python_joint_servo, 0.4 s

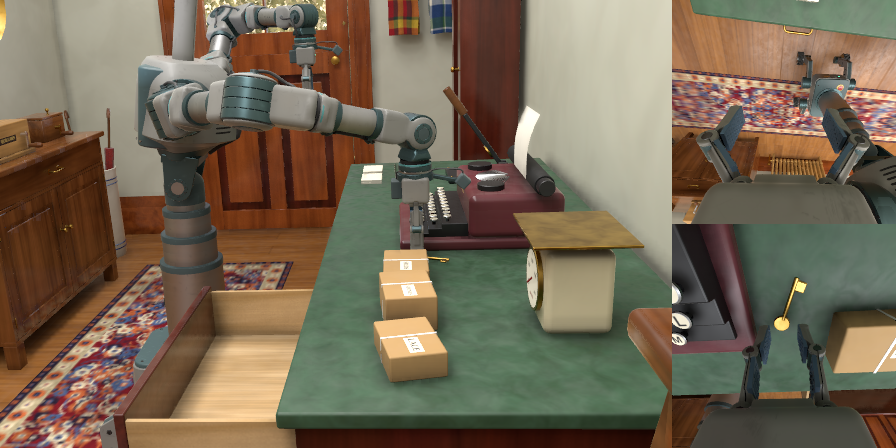R joints 116 57 -121 86 -80 74 -151, 563 -409 798, 1 -1 -100, -8 -100 0, 35. L joints 20 119 14 130 -53 88 -139, 322 339 1021, 0 0 -100, 0 -100 0, 96. Torso joints 228. Base. Camera 445 -1737 1229, -3 96 -28, 100 2 -5
right.servo_j([2.027, 0.999, -2.104, 1.492, -1.397, 1.292, -2.636])
right.gripper.move(0.035)
left.servo_j([0.344, 2.084, 0.241, 2.276, -0.918, 1.542, -2.433])
left.gripper.move(0.096)
torso.move(0.228)
base.move(0.000, 0.000, 0.000)

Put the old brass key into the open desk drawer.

right.servo_j([2.024, 1.003, -2.101, 1.492, -1.389, 1.296, -2.652])
